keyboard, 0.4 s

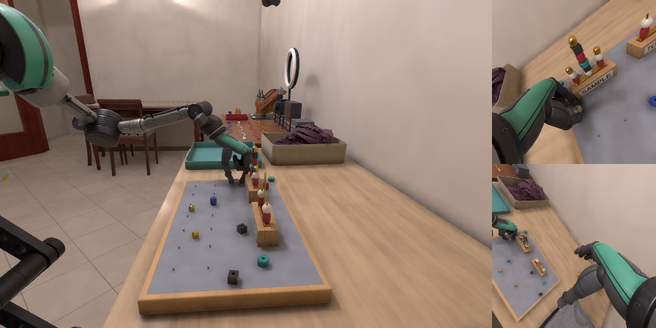R -20 -107 363, 0 100 0, 86 0 50, 96, tips 15 -12 123, 21 106 124, 4 106 125, -13 107 122, -28 104 102. L -22 275 681, 1 99 -15, -100 1 1, 6, tips 15 -30 124, 16 -59 125, 7 -44 73, -10 -40 65, -21 -39 59. Camera 319, 0 32 95, 100 -1 0

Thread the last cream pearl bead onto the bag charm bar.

L> r32 x6 thumb 0 -2 -1 middle 0 0 -2 ring 0 0 -3 little 1 0 -3
